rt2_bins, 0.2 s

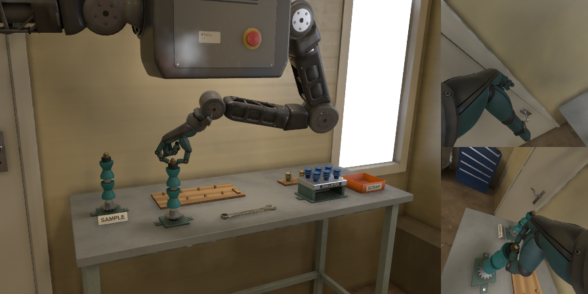R 203 45 189, 5 6 -100, 48 87 8, 11, tips 18 29 105, 17 66 108, 6 44 64, -10 43 57. L 456 444 598, 0 0 -100, -100 0 0, 96, tips 15 12 123, 21 -106 124, 4 -106 125, -13 -107 122. Base. Camera -863 361 509, 89 -40 -23, -41 -91 1

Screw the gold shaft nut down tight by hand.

0 128 129 128 128 129 200 224 128 128 128 128 128 128 128 128 129 128 128 130 128 128 128 128 128 128 0 128 128 128 128 128 128 128 128 128 128 128 128 128 128 128
